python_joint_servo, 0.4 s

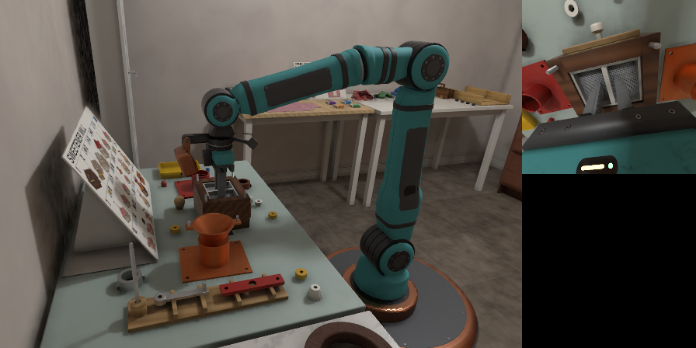R joints 15 -2 108 0 74 -4, 603 -150 84, 0 0 -100, 19 98 0, 22. Base. Camera 957 650 506, -47 -79 -39, -87 50 4
arm.servo_j([0.269, -0.043, 1.890, -0.004, 1.293, -0.074])
arm.gripper.move(0.022)
base.move(0.000, 0.000, 0.000)

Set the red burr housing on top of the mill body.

arm.servo_j([0.272, -0.051, 1.846, -0.004, 1.345, -0.078])
